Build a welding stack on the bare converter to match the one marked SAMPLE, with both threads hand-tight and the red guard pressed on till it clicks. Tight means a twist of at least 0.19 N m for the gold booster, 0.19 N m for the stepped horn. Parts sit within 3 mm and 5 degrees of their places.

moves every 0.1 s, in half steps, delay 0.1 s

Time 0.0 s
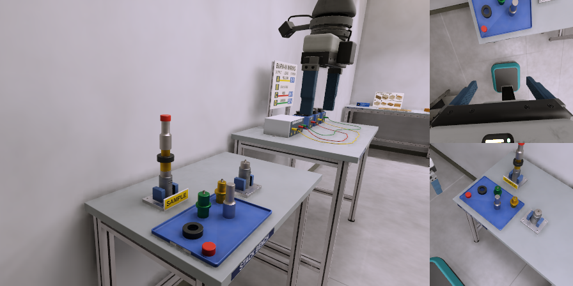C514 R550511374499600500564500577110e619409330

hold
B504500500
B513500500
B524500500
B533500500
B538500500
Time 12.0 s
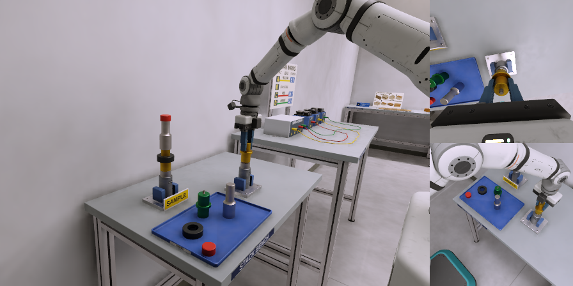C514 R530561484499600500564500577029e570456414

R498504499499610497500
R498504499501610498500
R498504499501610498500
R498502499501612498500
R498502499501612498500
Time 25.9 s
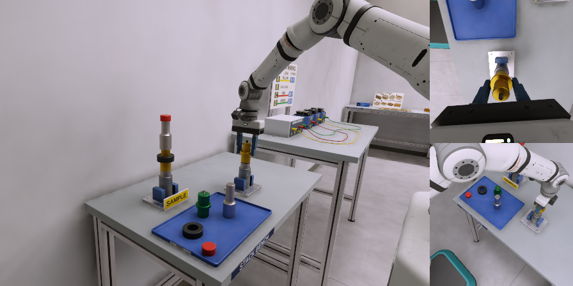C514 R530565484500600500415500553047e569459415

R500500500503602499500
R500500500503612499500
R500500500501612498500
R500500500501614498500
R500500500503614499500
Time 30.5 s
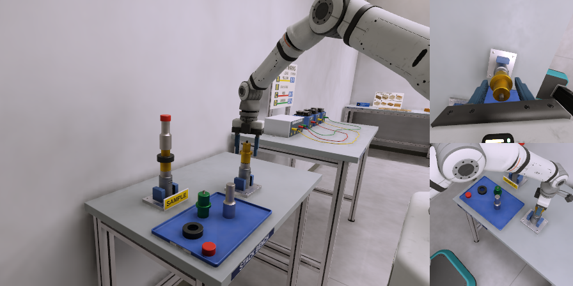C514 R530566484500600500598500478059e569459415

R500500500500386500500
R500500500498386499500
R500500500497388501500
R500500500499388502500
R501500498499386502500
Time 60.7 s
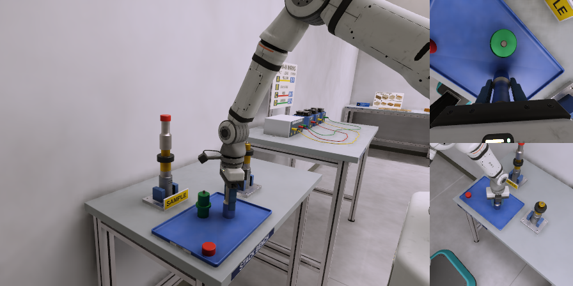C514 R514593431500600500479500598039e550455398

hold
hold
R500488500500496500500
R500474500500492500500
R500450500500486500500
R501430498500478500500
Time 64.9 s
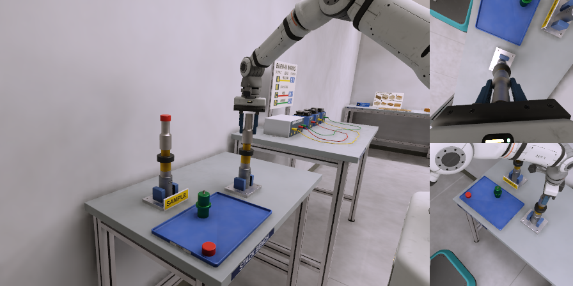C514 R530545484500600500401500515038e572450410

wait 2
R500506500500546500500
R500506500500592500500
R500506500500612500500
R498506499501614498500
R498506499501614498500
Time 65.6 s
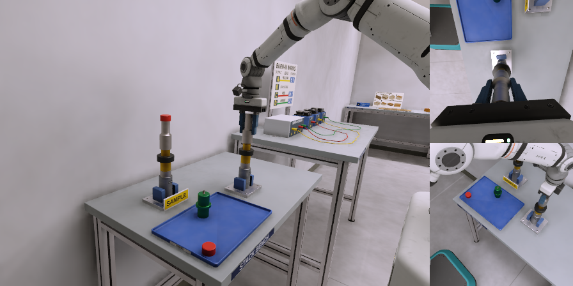C514 R530545484500600500422500563038e572450410

R498504499501614498500
R498504499501614498500
R498504499501614498500
R498504499501616498500
R498504499501616498500
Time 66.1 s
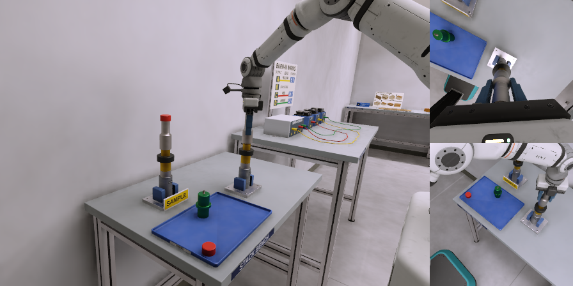C514 R530546484500600500515500599038e572450410

R498504499501614498500
R497504501501614498500
R497504501501614498500
R497504501501614498500
R499502502501614498500
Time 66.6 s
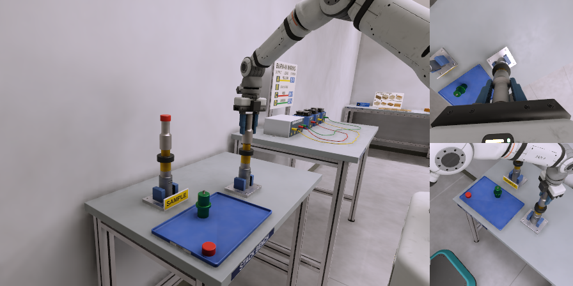C514 R530546484499600500593501537038e572450410

R499502502501614496500
R499502502501614496500
R499502502501614498500
R499502502501616498500
R499502502499616497500
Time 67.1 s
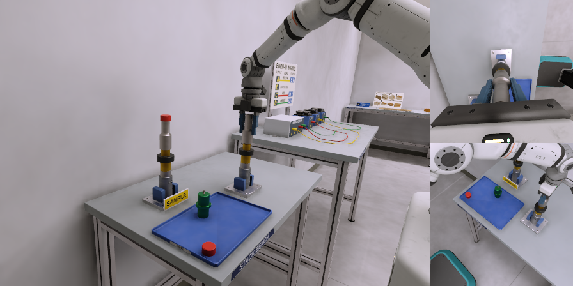C514 R530546484499600500579501439038e572450410

R501502503499614497500
R502500501499614497500
R502500501499614497500
R502498501499614497500
R502496501499614497500
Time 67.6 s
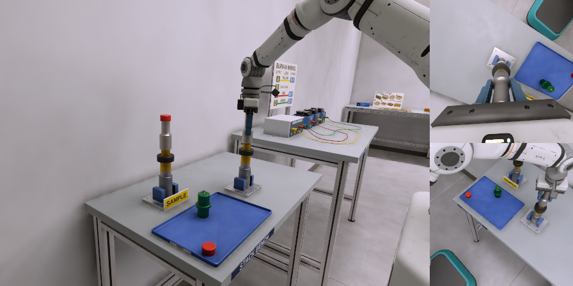C514 R530546484499600501486500401038e572449410

R502494501499606497500
R502494501499568497500
hold
R502494501500504500500
hold
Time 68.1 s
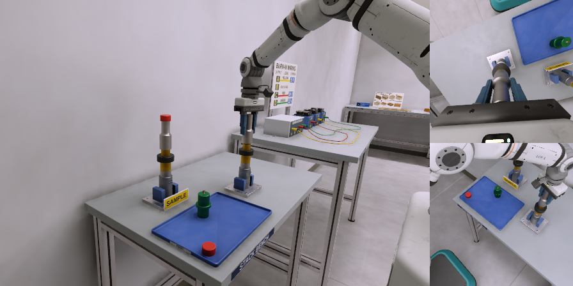C514 R530546484500600500424500435038e572450410

hold
R502496501500498500515
R502496501500498500512
hold
hold
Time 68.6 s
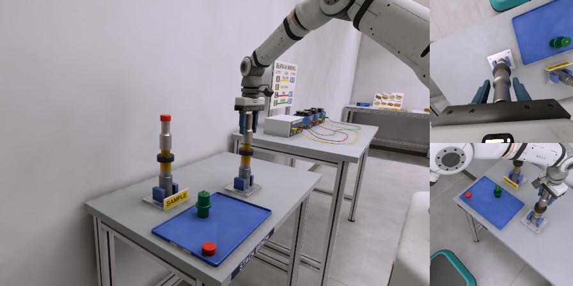C514 R531545485500600500424500435050e572450410

R499500497500492500500
R499500497500454500500
R500500500500412500500
R500500500500390500500
R500500500499388502500
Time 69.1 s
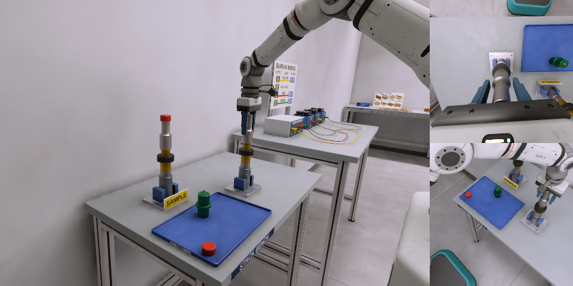C514 R530545484500600500459500409050e572450410

R500500500497388501500
R502500501498386499500
R500500500500386500500
R501500498499386502500
R501498498499386502500
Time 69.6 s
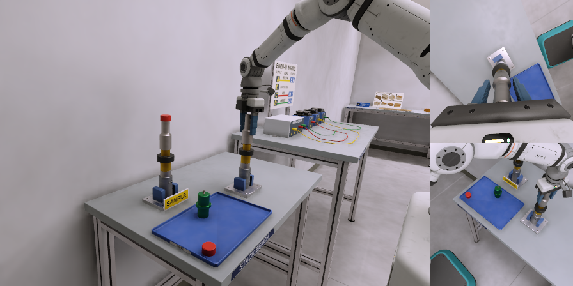C514 R530545484500600500558500419050e572450410

R500500500499388502500
R500500500498388499500
R500500500498386499500
R500500500500386500500
R501500498499388502500
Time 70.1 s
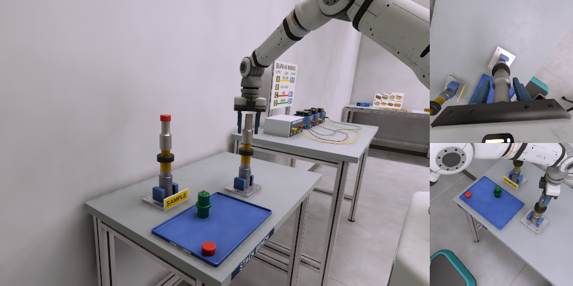C514 R530546484500600500600500510050e572450410

R501498498499388502500
R500498500500386500500
R500500500500386500500
R500500500498386499500
R500500500497388501500
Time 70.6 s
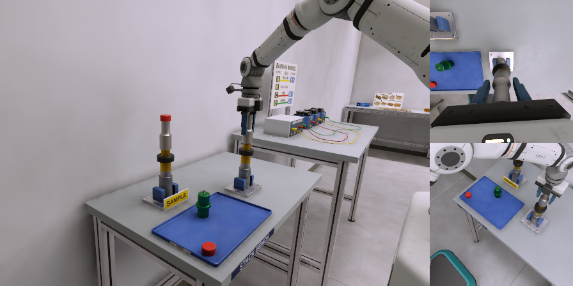C514 R530546484500600500542500591050e572450410

R500500500499388502500
R500500500499386502500
R500500500500386500500
R500500500500386500500
R501500498499388502500
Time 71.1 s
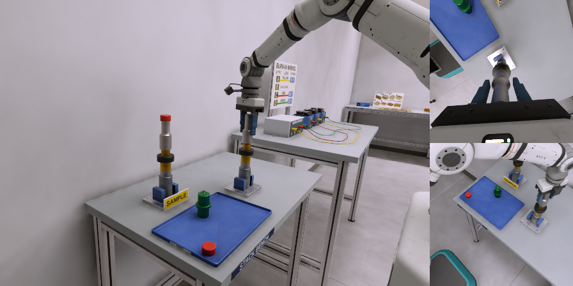C514 R530546484500600500442500582050e572450410

R501498498499388502500
R500500500500394500500
R500500500500432500500
hold
hold
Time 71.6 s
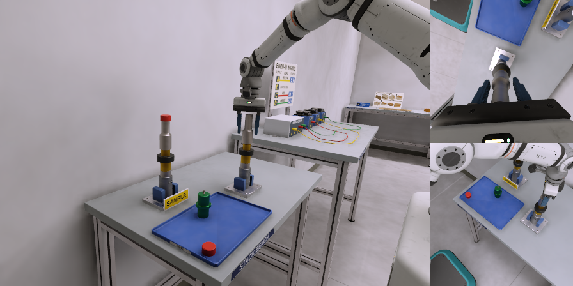C514 R530546484500600500401500514050e572450410

R500498500500500500460
R500498500500500500460
R500500500500500500460
R500500500500500500460
R500500500500500500461
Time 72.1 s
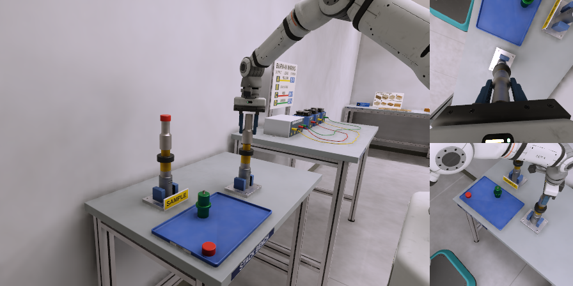C514 R530546484500600500401500513039e572450410

hold
R500500500500508500500
R500500500500546500500
R500500500500588500500
R500500500501610498500
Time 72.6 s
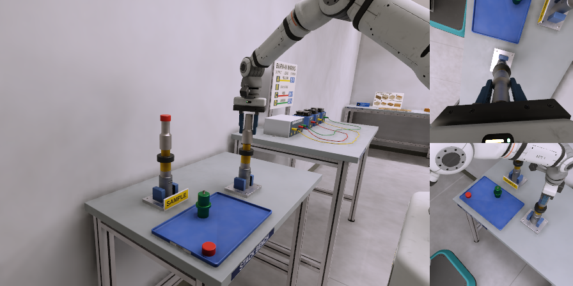C514 R530546484500600500406500535038e572450410

R500500500501614498500
R500500500501614498500
R500500500501612498500
R500500500501612498500
R500500500501614498500
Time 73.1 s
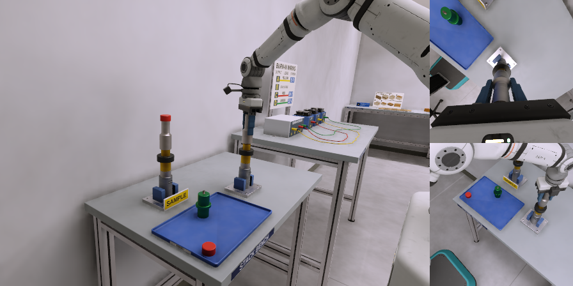C514 R530546484499600500483500599038e572450410

R500500500501614498500
R500500500501614498500
R500500500501614498500
R500500500501612498500
R500500500501612496500
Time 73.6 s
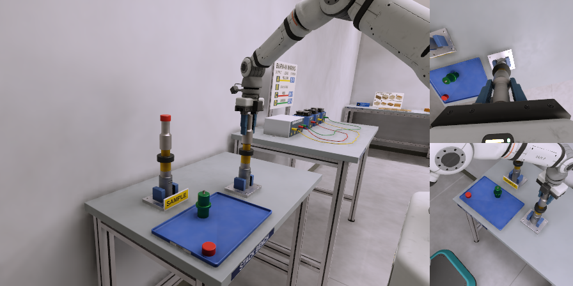C514 R530546484499600500577501564038e572450410

R500500500499614496500
R500500500499614497500
R500500500501614498500
R500500500501614496500
R500500500501614496500
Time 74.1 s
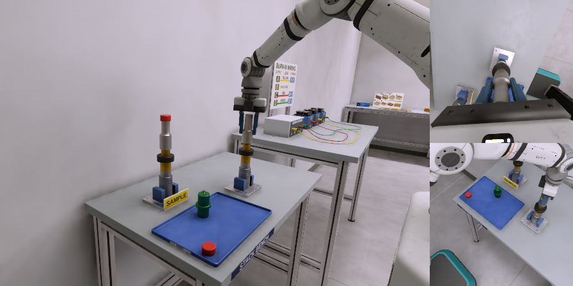C514 R530546484499600500594501465038e572450410

R500500500499612497500
R500500500499612497500
R500500500499614497500
R500500500499614497500
R500500500499614497500
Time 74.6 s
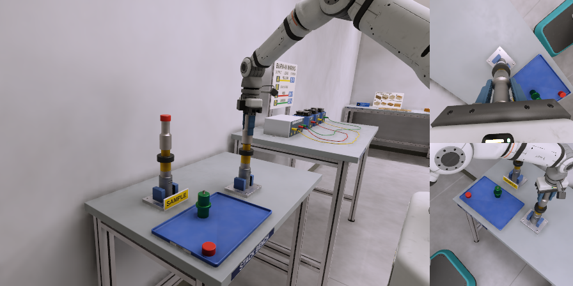C514 R530546484499600500517501401038e572450410

R500500500499614497500
R500500500500614500500
R500500500500606500500
R500500500500566500500
R500500500500524500500
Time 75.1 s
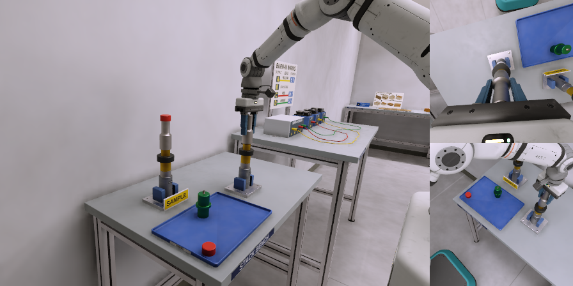C514 R530546484500600500427500431038e572450410

hold
hold
R500500500500500500514
R500500500500500500512
hold
hold
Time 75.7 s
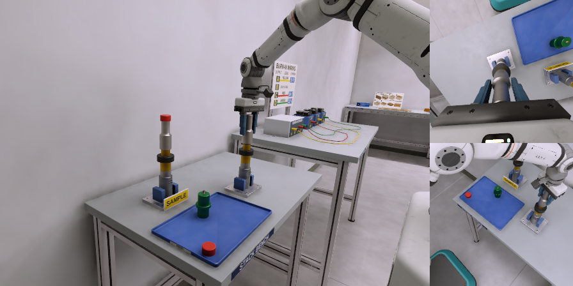C514 R530546484500600500424500435048e572450410

R500500500500492500500
R500500500500454500500
R500498500500412500500
R500498500500392500500
R501500498500388500500
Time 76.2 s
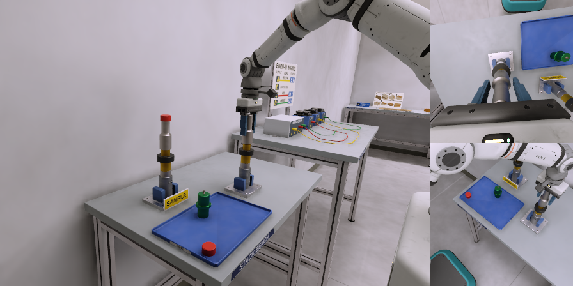C514 R530546484500600500441500419050e572450410

R501500498497386501500
R500498500497386501500
R500500500499386502500
R500500500500386500500
R500500500500388500500
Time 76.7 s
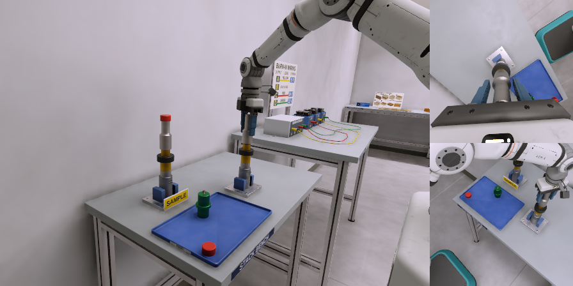C514 R530546484500600500549500413050e572450410

R500500500500388500500
R503500499497386501500
R500498500497386501500
R500498500499388502500
R500500500500388500500
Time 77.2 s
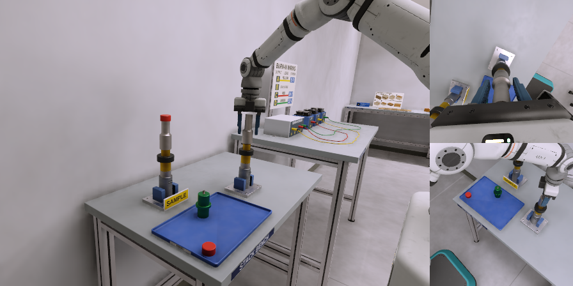C514 R530546484500600500600500499050e572450410

R501500498500386500500
R500500500500386500500
R500498500499386502500
R500498500499386502500
R502500501500388500500
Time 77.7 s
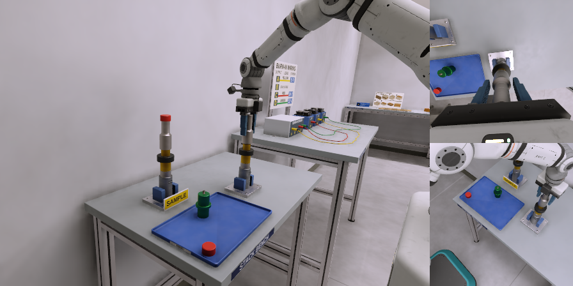C514 R530546484500600500551500586050e572450410

R500500500500388500500
R500500500500386500500
R500500500500386500500
R501500498498386499500
R501498498497394501500
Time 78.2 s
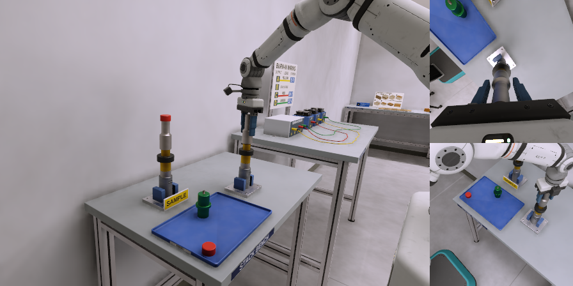C514 R530546484500600500451500587050e572450410

R500498500499434502500
R502500501500476500500
hold
R500500500500500500460
R500498500500500500460
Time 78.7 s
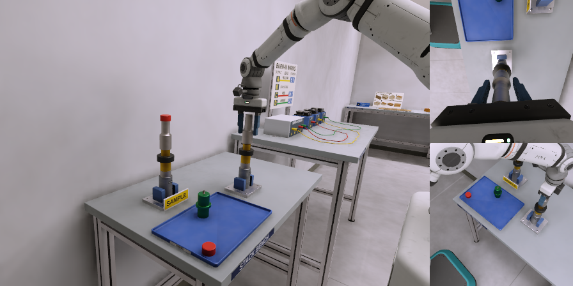C514 R530546484500600500415500552050e572450410

R500498500500500500460
hold
R501500498500500500460
hold
R500500500500508500500
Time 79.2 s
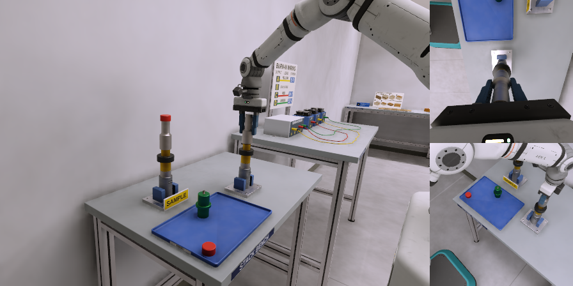C514 R530546484500600500415500552039e572450410

R500500500500548500500
R500500500502590501500
R500500500503608499500
R500500500501612498500
R500500500501614498500
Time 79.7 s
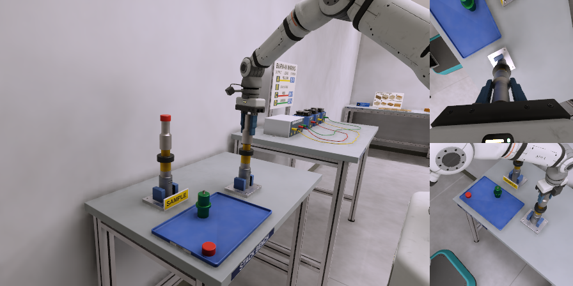C514 R530546484500600500445500584038e572450410

R500500500503614499500
R500500500503614499500
R500500500501612498500
R500500500501612498500
R500500500501614498500
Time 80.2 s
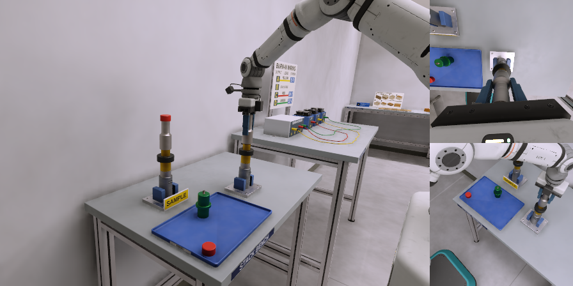C514 R530546484499600500545501590038e572450410

R500500500501614496500
R500500500501614496500
R500500500501614496500
R500500500501614496500
R500500500501612496500
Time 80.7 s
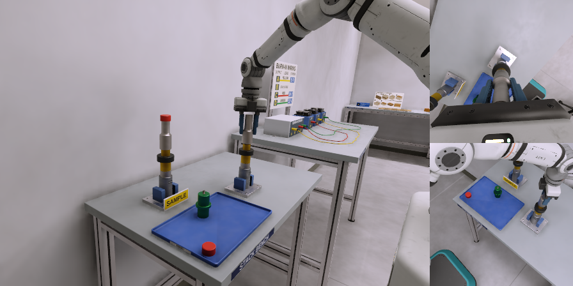C514 R530546484499600500600501496038e572450410

R500500500501612496500
R500500500499614497500
R500500500499614497500
R500500500499614497500
R500500500499614497500
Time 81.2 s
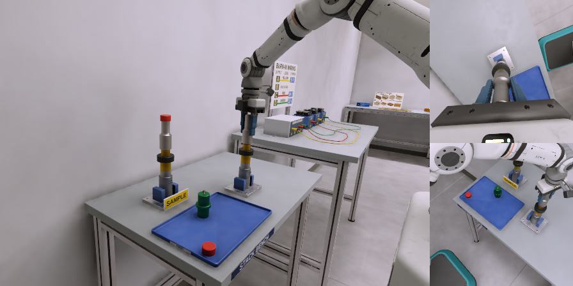C514 R530546484499600501547501412038e572450410

R501500498499614497500
R501500498499612497500
R501500498498612499500
R501500498500606500500
R501500498500568500500
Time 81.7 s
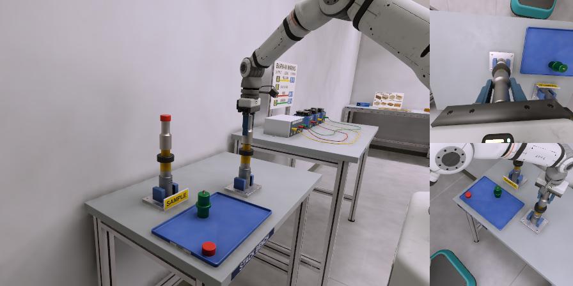C514 R530546484500600500447500415038e572450410

hold
R500500500500504500500
hold
hold
R501500498500500500514
R501500498500500500512
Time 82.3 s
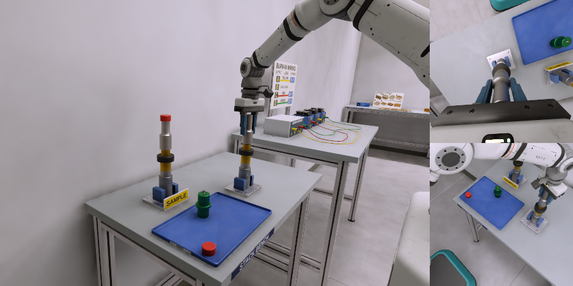C514 R530546484500600500424500435038e572450410

hold
hold
R500500500500492500500
R500500500500454500500
R500500500498412499500
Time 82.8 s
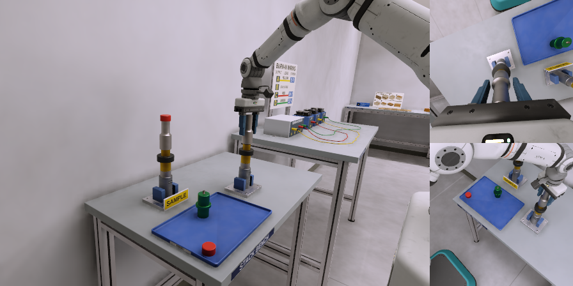C514 R530546484500600500426500433050e572450410

R500498500498390499500
R500500500499386502500
R500500500499388502500
R502498501499388502500
R500498500500386500500
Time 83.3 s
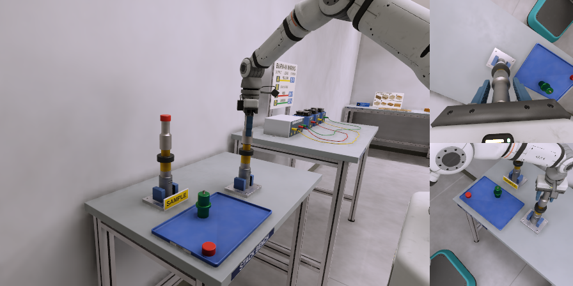C514 R530546484500600500510500400050e572450410

R500500500500386500500
R500500500500386500500
R502500501497388501500
R500498500497388501500
R500500500499386502500
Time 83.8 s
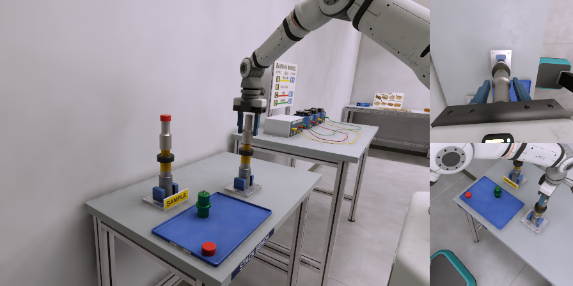C514 R530546484500600500591500458050e572450410

R501500498500386500500
R501500498500388500500
R500498500500388500500
R500500500499386502500
R500500500497386501500
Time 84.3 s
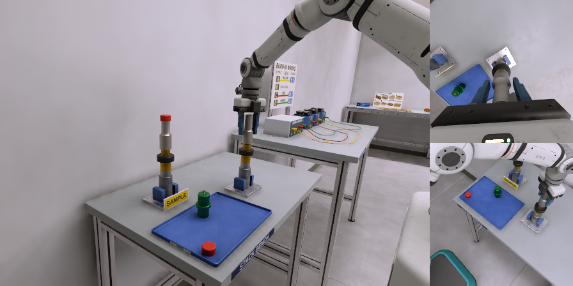C514 R530546484500600500582500558050e572450410

R500500500500386500500
R500498500500386500500
R500498500500388500500
R500500500499388502500
R500500500499386502500
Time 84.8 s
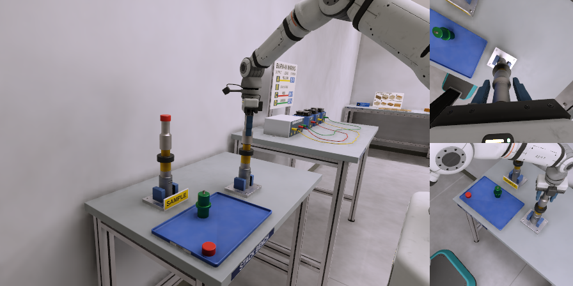C514 R530546484500600500491500600050e572450410

R502500501500386500500
R500498500500394500500
R500500500500434500500
R500500500500476500500
hold
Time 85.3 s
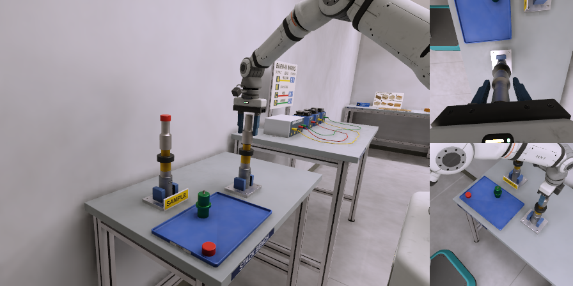C514 R530546484500600500417500556050e572450410

R501498498500500500460
R501500498500500500460
R500500500500500500460
R500500500500500500460
R500500500500500500490
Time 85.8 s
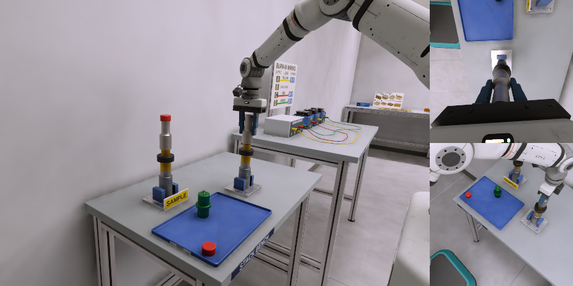C514 R530546484500600500415500552039e572450410

R500500500500500500490
R500500500500508500490
R500500500500548500500
R500500500500588500500
R500500500500608500500
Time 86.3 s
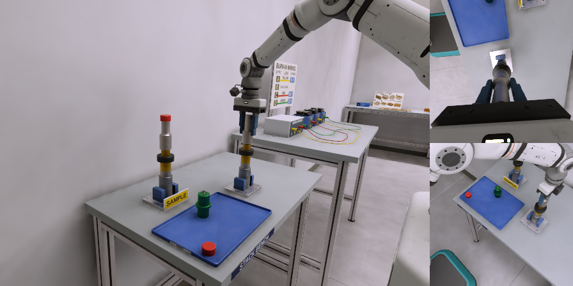C514 R530546484500600500429500571038e572450410

R500500500501612498500
R502500501501614498500
R502500501501614498500
R502500501501614498500
R500500500501614498500
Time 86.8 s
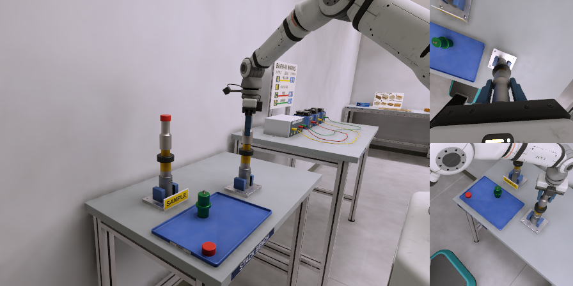C514 R530546484499600500525501597038e572450410

R501500498501614498500
R501500498501612498500
R501500498501612496500
R501500498501614496500
R501500498499614496500
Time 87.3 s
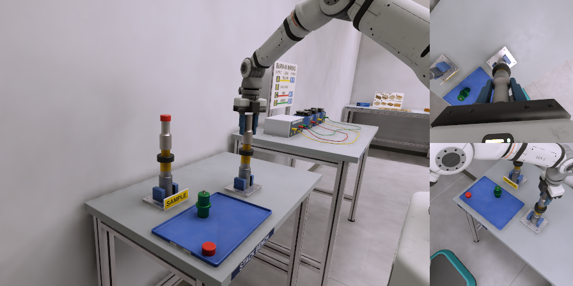C514 R530546484499600500596501527038e572450410

R501500498499614497500
R501500498499614497500
R501500498499612497500
R501500498499612497500
R501500498499614497500
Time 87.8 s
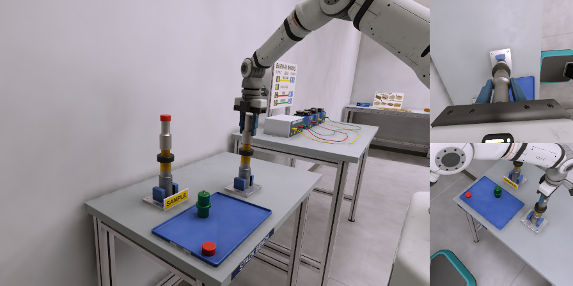C514 R530546484499600500572501431038e572450410

R501500498499614497500
R500500500499614497500
R500500500499614497500
R500500500499614497500
R500500500499614497500
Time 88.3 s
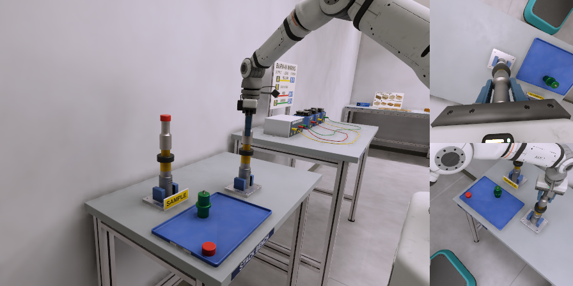C514 R530546484499600501476501403038e572450410

R500500500498606499500
R500500500500566500500
R500500500500524500500
hold
hold
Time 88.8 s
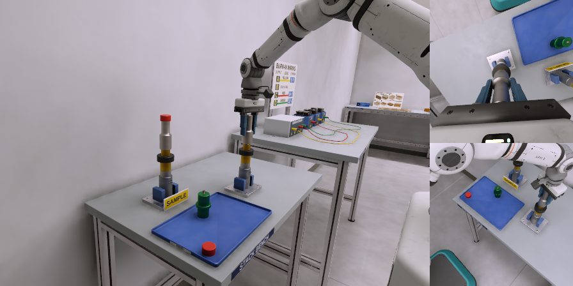C514 R530546484500600500425500434038e572450410

R500500500500500500514
R500500500500500500512
hold
hold
R500498500500494500500
R500498500500456500500
